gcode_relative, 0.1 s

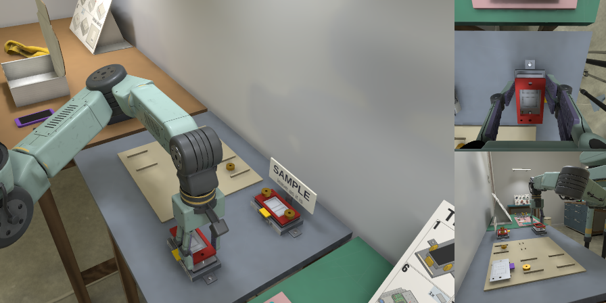R 497 -250 62, 0 0 -100, -97 25 0, 55. Base. Camera 165 -621 673, 59 54 -59, 68 -74 1

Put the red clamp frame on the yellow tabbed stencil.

G91 G1 X0.4 Y-0.2 Z-1.1 A0.0 B0.0 C0.0 S45.7
